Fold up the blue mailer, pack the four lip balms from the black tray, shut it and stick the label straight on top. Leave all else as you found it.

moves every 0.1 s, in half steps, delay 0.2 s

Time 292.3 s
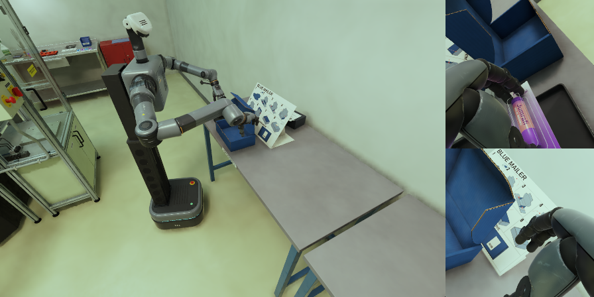C540 R522651474516596522556472578075t516501624i528592625m506593625r483593621e418614416 L479682606500600500448500586073t517497624i528408625m506407625r484412621e389621664

L482498414500464500500
L484496413500464500500
L484496415500464500500
L487496416500464500500
L489498418499464498500
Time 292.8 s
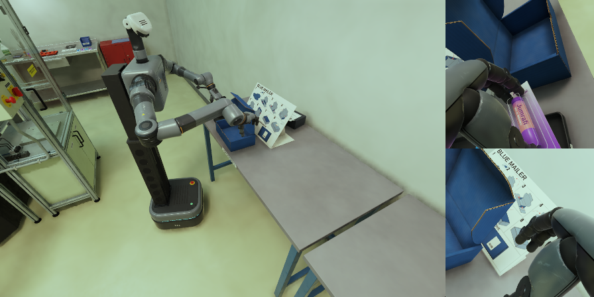C540 R522651474516596522556472578075t516501624i528592625m506593625r483593621e418614416 L476682589499600500429499570073t517497624i528408625m506407625r484412621e389630661

L495498418501466498500
L512500420502466499500
L530504423500464500500
L537504425500464500500
L536504423500466500500
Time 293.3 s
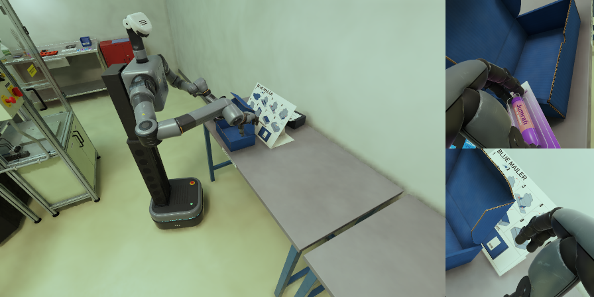C540 R522650474516596522556473578075t516501624i528592625m506593625r483593621e418614416 L475682566500600500409500541073t517497624i528408625m506407625r484412621e396652644

L538504423501466498500
L543502425501466498500
L557502430500466500500
L570502432500466500500
L576502433499466498500e582470423
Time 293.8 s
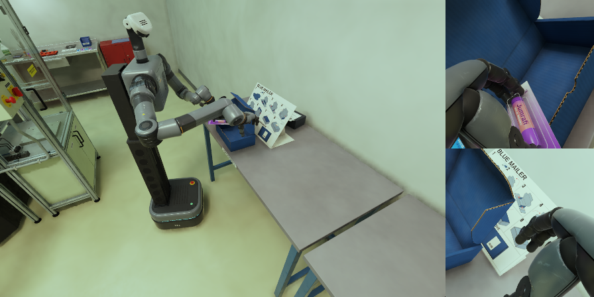C540 R522651474516596522556473578075t516501624i528592625m506593625r483593621e418614416 L486683545500600500400500508073t517497624i528408625m506407625r484412621e412663618

L577502434499466498500e595448438
L578500438499464498500e580448423
R499500502 L577504441499466498500e557454409
L566526454500476500500
L554550472500486500500e526468451
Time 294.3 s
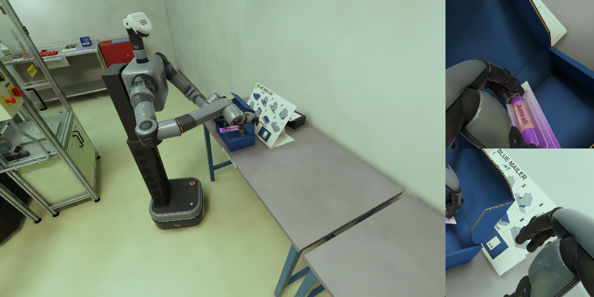C540 R522651474516596522556473578075t516501624i528592625m506593625r483593621e418614416 L506683526500600500403500475073t517497624i528408625m506407625r484412621e434654595

L535564484498494499500e523472479
L518568489e519478493
L509562493498500499500e513484496
L505552496e512488497
L506542498e510488499
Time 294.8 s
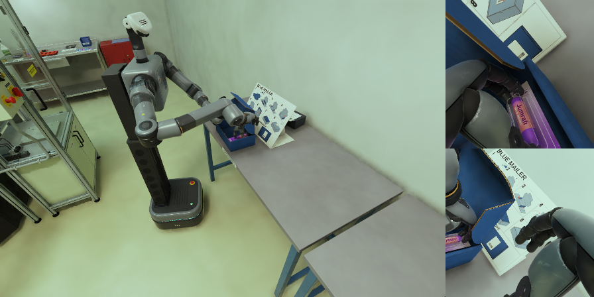C540 R522651474516596522556472578075t516501624i528592625m506593625r483593621e418613416 L518696517500600501407500462073t517497624i528408625m506407625r484412621e441645581

L504532501t501491500i500506501m500503500e510490499
L501516502t500497500i500502500m500501500e506494500
R500498500 L501504502t500501500i500499500m500499500r500499500
L501500502t500501500i500499500r500498500
Lt500501500i500498500m500498500r500497500
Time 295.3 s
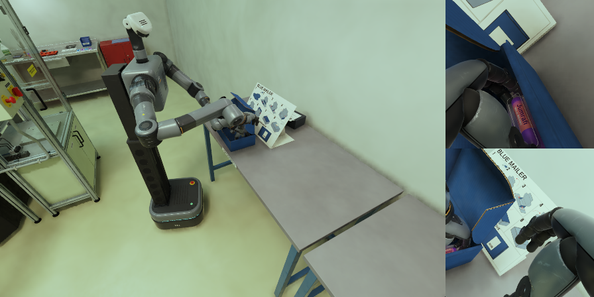C540 R522651474516596522556472578075t516501624i528592625m506593625r483593621e418614416 L519706516500600500407500462073t517497624i528408625m506407625r484412621e444642580

Lt500501500m500498500
hold
hold
Lt500499500m500499500
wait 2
L496468501
